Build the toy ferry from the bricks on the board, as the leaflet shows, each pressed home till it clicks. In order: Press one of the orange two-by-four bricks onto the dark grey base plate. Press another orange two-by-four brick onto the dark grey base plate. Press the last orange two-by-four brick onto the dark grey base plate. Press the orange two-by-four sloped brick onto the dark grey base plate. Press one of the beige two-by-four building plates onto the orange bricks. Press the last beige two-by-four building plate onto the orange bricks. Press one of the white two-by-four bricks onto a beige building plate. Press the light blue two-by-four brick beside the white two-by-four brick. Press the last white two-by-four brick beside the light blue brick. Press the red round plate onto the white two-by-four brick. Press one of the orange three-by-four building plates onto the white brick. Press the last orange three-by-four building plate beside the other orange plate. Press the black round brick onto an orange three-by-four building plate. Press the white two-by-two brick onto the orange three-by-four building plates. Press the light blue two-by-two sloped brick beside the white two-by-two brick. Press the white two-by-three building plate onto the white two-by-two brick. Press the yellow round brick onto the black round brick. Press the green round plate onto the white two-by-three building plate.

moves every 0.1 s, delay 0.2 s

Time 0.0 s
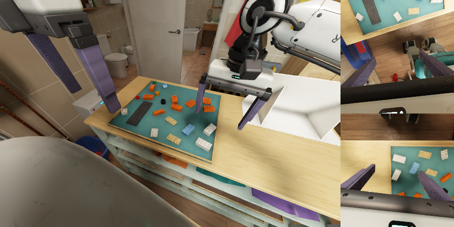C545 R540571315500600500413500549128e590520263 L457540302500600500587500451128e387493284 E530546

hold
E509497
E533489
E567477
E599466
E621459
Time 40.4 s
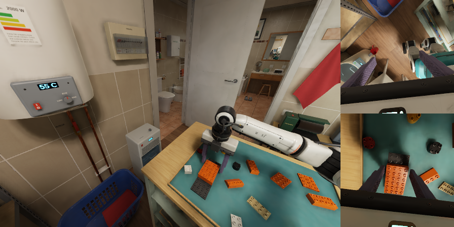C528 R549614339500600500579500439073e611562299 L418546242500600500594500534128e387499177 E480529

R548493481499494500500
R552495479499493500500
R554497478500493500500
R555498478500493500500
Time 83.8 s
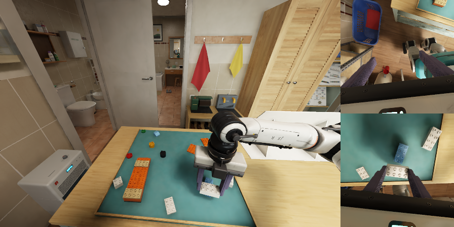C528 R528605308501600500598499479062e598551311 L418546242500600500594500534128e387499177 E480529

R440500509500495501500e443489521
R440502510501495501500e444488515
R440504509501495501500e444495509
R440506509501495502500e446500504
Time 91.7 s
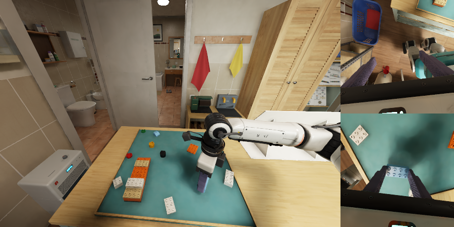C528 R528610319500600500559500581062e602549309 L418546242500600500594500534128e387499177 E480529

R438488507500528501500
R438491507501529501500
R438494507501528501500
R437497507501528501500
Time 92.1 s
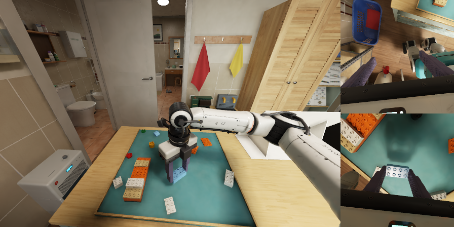C528 R501605321501600499587499549062e574548320 L418546242500600500594500534128e387499177 E480529

R437500507501529501500
R443503506501526501500
R454506506501521501500
R470506505501514501500
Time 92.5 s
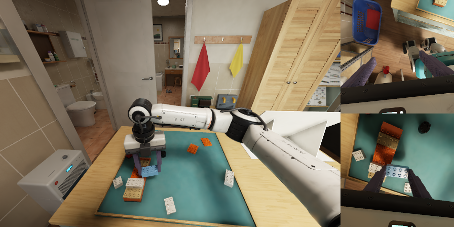C528 R474604324501600499600499509062e548547321 L418546242500600500594500534128e387499177 E480529

R487503503501506501500
hold
hold
hold
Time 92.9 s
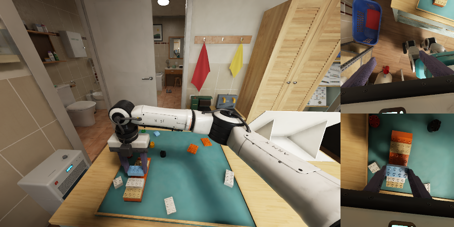C528 R466606325501600500600499496062e540547320 L418546242500600500594500534128e387499177 E480529

hold
R501504500
R501509499
R500514499
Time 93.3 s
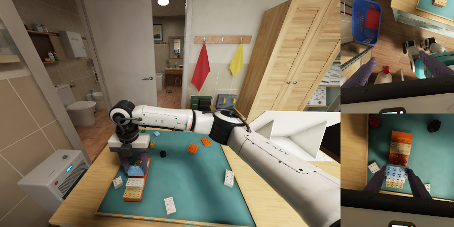C528 R466606325500600500600500496062e540548320 L418546242500600500594500534128e387499177 E480529

R500516499
R500511500
R500505500
R500504500
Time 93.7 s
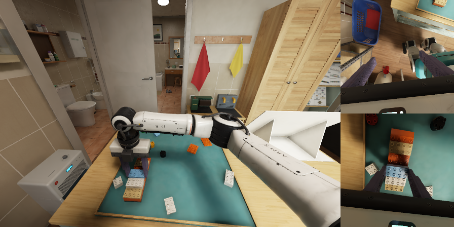C528 R466612324501600500600499497062e541551319 L418546242500600500594500534128e387499177 E480529

R500506500
R500511500500500500500
R501516500
R501518500
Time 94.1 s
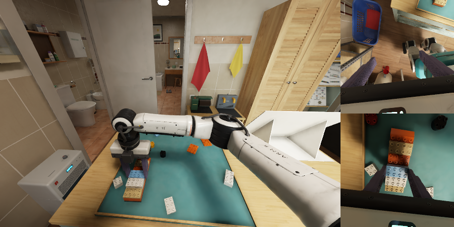C528 R466613325500600500600500496062e541551320 L418546242500600500594500534128e386499177 E480529

hold
R501508500
R500501500
R500500500
hold
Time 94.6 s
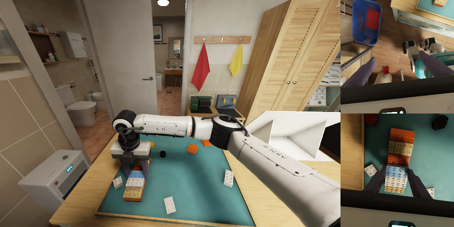C528 R466614325500600500600500496062e541551320 L418546242500600500594500534128e387500177 E480529

hold
hold
R501500500500500500511
hold
R500500500
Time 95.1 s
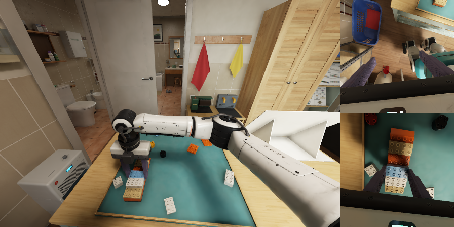C528 R466613324500600500600500496062e541551319 L418546242500600500594500534128e387499177 E480529

hold
hold
hold
R500497500
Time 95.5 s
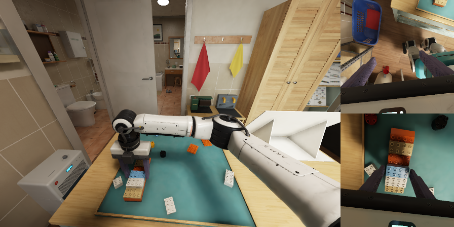C528 R466614324500600500600500496073e541551319 L418546242500600500594500534128e387499177 E480529

R500486500
R503476500500499500500
R520478500500493500500
R540487501499487500500
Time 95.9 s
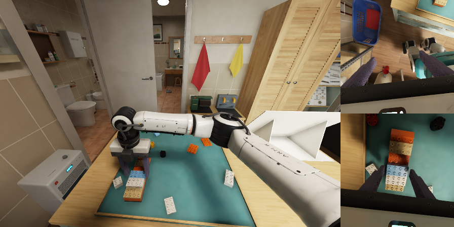C528 R467608324500600500600500497073e541548320 L418546242500600500594500534128e387499177 E480529

R553494501499483500500
R559497501500481500500
R561500501500481499500
R561502500499481499500
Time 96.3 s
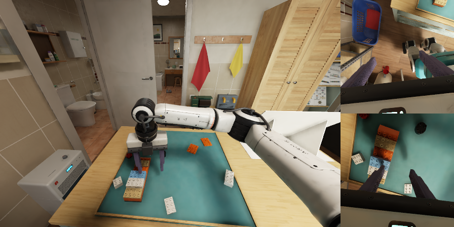C528 R488604325499600501598500521073e563547322 L418546242500600500594500534128e387499177 E480529

R561503500499480499500
R562504501499480499500
R562505501499480499500
R561507500499480499500
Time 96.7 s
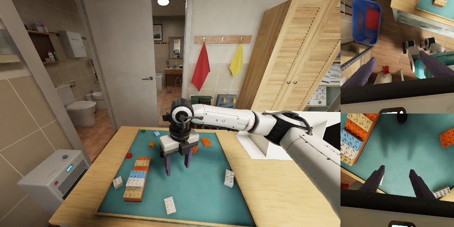C528 R515605326500600501587500548073e589548316 L418546242500600500594500534128e387499177 E480529

R560507500500481499500
R560508501500481499500
R560510501499480499500
R558512501499481499500
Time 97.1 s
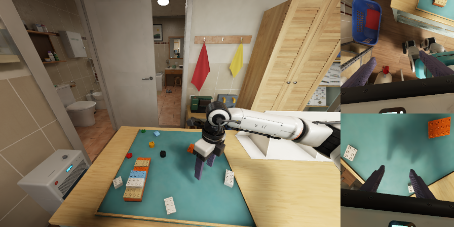C528 R541608326500600501569500572073e612548301 L418546242500600500594500534128e387499177 E480529

R549513501500484500500
R537512500500487500500
R520507500500493499500
R506502500500498499500
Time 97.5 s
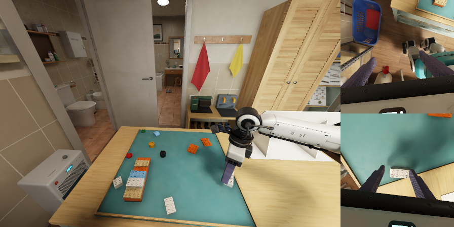C528 R563613326499600500549501587073e626545285 L418546242500600500594500534128e386499177 E480529

hold
hold
hold
hold
R499500501
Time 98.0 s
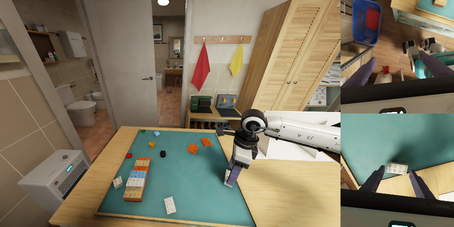C528 R564614326500600500548500588073e626545284 L418546242500600500594500534128e387499177 E480529

hold
hold
hold
R500506500
R500511500
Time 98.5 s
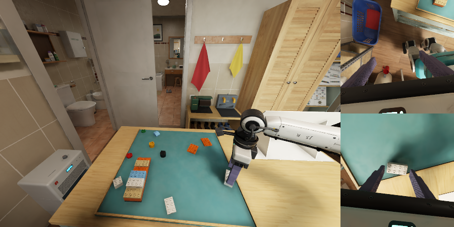C528 R564614327500600500548500588073e626545284 L418546242500600500594500534128e387499177 E480529

R500514500
R500513500
R500508500
hold
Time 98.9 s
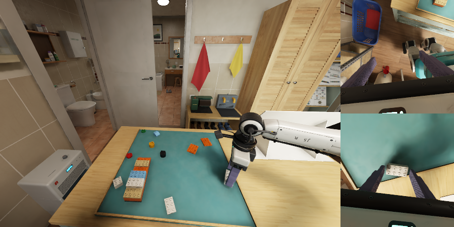C528 R564619327500600500548500588073e626546284 L418546242500600500594500534128e387499177 E480529

hold
R500500500500500500476
hold
hold
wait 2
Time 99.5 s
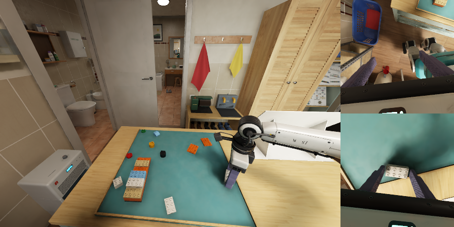C528 R564620327500600500548500588073e626546284 L418546242500600500594500534128e387499177 E480529

hold
R500499500
R500492500
R497485500500501500500
R481481501500506500500
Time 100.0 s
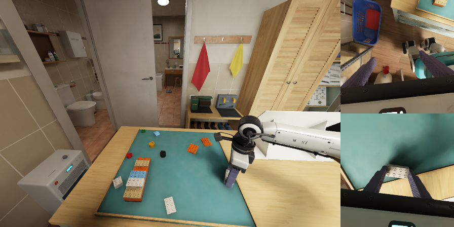C528 R564619327500600500548500588062e626546284 L418546242500600500594500534128e387499177 E480529

R463481503500513500500e480502530
R450484504500517500500e469503540
R443486505500519500500e460505544
R440488504500519500500e454505543
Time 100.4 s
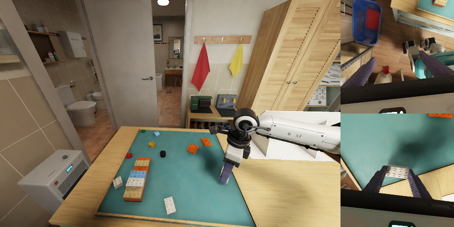C528 R553611327500600500559500581062e618546296 L418546242500600500594500534128e387499177 E480529

R440490504500519500500e450502539
R440492504500520501500
R440494504501520501500
R439495505501519501500
